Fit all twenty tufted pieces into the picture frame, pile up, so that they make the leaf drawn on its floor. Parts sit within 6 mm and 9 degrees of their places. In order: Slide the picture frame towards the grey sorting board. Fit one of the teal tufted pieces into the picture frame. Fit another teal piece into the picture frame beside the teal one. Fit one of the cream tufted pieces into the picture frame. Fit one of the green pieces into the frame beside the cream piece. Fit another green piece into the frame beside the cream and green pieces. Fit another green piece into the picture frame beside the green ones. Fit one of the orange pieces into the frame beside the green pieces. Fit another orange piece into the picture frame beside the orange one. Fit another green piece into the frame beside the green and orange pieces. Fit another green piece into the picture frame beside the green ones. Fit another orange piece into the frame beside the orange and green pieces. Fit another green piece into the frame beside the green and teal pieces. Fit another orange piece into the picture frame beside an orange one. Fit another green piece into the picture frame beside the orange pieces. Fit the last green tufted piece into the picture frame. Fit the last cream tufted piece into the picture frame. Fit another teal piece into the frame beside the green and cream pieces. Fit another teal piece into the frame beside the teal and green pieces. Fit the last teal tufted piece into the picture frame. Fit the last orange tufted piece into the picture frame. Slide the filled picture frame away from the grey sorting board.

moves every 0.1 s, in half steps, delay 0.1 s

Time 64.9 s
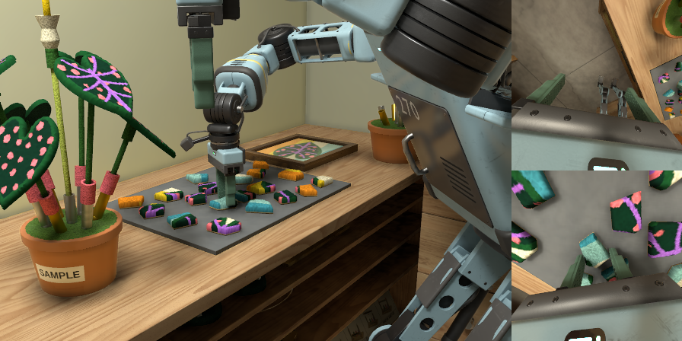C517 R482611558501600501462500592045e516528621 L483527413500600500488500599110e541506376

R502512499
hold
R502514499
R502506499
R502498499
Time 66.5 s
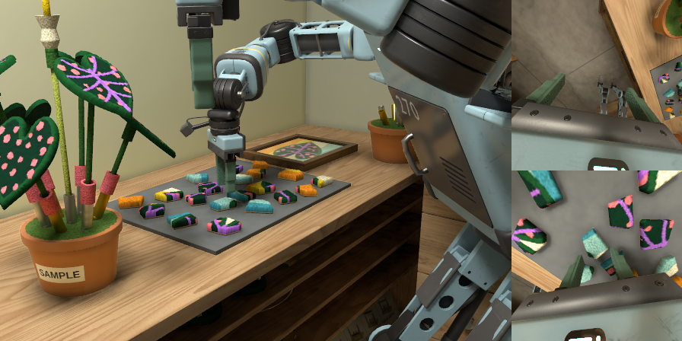C517 R482603558500600501462499592056e517525622 L483527413500600500488500599110e541506376

hold
hold
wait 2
R500502500500492500489
R499502498500480500500
R498502496500470500500
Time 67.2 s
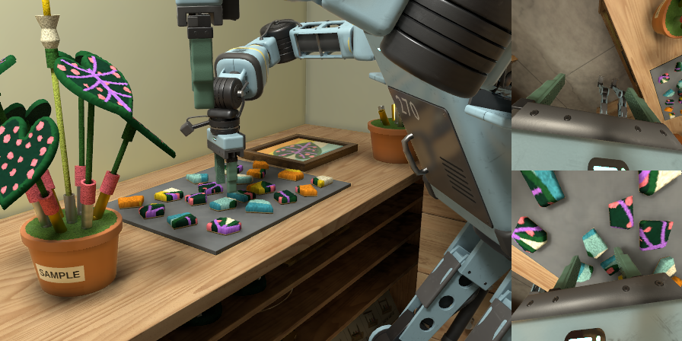C517 R482603558500600501458499591058e517525622 L483527413500600500488500599110e541506376

R500502496500462500500
R500504496500460500500e497494497
R501504497498464501500
R499502498498472501500
R500502500500478500500
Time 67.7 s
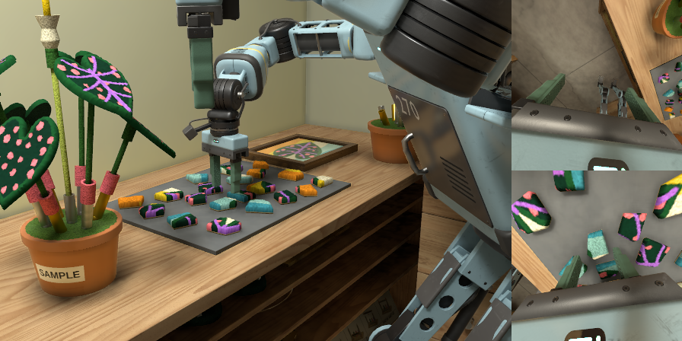C517 R482604557500600500431500573058e516524622 L483527413500600500488500599110e541506376

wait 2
R500500500500500500500
hold
R502504499
R501516497
R501528497
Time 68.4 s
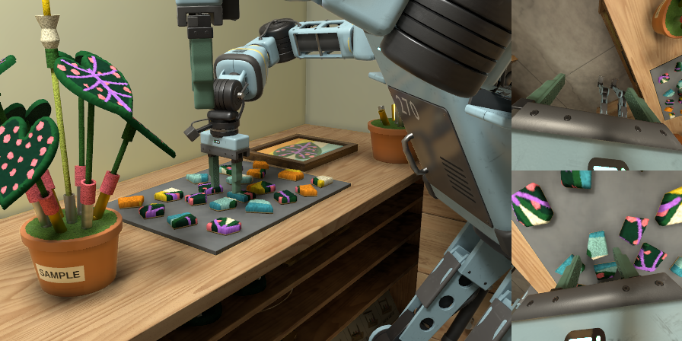C517 R482604557500600500426500567058e516524621 L483527413500600500488500599110e541506376

R502534499502500499500
R500534500
R500526500
R500518500
hold
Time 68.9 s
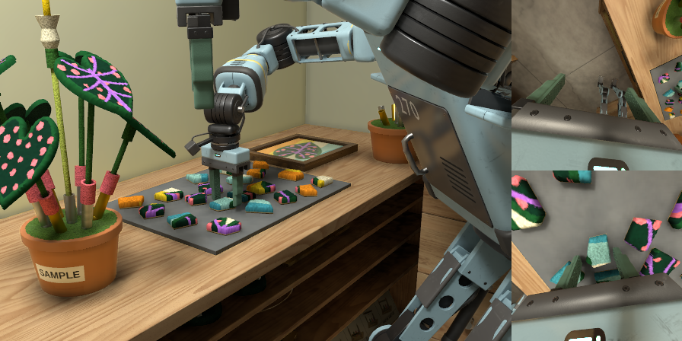C517 R482611557500600501426500567058e515528620 L483527413500600500488500599110e541506376

hold
hold
R500500500500500500480
hold
hold
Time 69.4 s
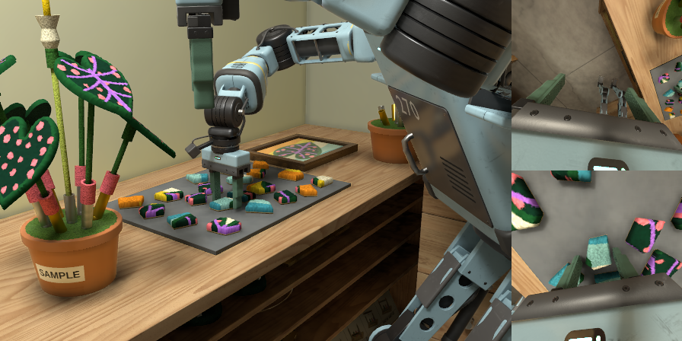C517 R482613557500600501426500567057e515529619 L483527413500600500488500599110e541506376

hold
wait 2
R500492500500500500490
R500484500
R500474500
R501468502e502480506
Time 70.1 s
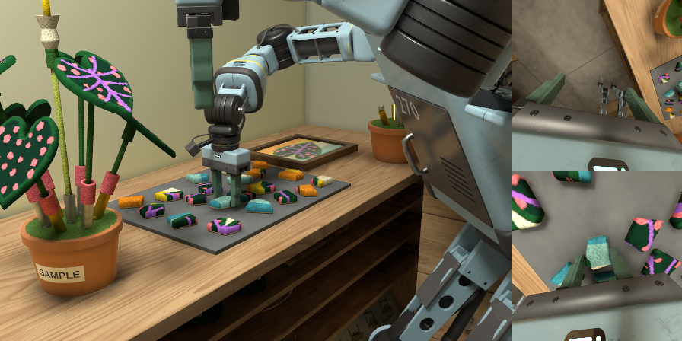C517 R482611557500600501426500567046e515528620 L483527413500600500488500599110e541506376

R500470500
R500476500
R500486500
hold
hold
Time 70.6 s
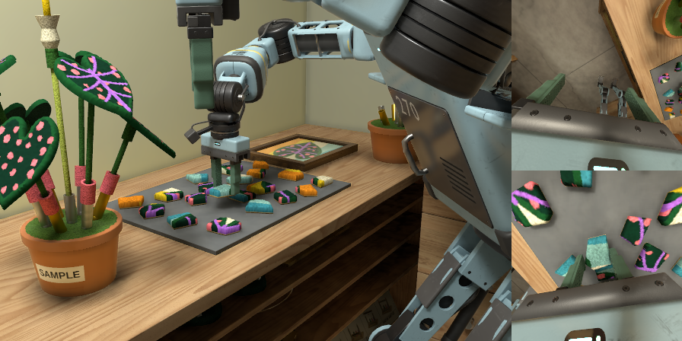C517 R482605557500600501426499567046e516524621 L483527413500600500488500599110e541506376

R507496512500488500500
R516490528500476500500
R525484550500466500500
R535480570500458500500
R548478591500454500500
